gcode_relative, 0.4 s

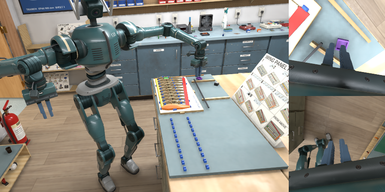R 340 -442 195, 1 0 -100, -16 -99 -1, 14. L 391 532 51, -1 0 -100, 18 98 0, 15. Base. Camera 1118 -589 637, -66 56 -49, 67 74 -6

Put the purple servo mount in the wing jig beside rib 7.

T2 G91 G1 X-0.7 Y0.2 Z-13.5 A-0.4 B-0.6 C0.5 S14.8
